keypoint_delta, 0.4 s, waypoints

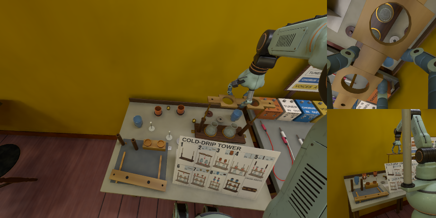R 354 458 423, 1 100 -1, 10 1 99, 65, tips 0 -44 147, 33 21 147, -32 21 147. Base. Head 6 52. Camera 1516, 0 79 61, 100 0 0

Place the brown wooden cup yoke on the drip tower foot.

R500596500502500515498500485t500521495i496486497m505486497 B500500500
